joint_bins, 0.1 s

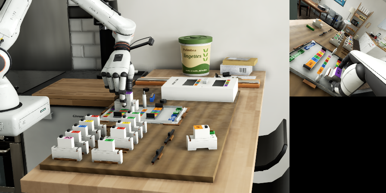R joints -35 23 107 -57 87 119, 517 164 62, 7 1 -100, -3 -100 -1, 25, tips 20 35 176, 21 98 178, 9 64 89, -14 61 80, -31 59 73. Torso joints 582. Base. Camera 1034 -1577 544, -24 94 -25, 97 24 -4

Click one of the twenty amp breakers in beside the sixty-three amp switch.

128 127 128 128 129 127 47 129 127 129 128 128 128 128 128 130 128 127 131 128 127 131 128 128 128 128
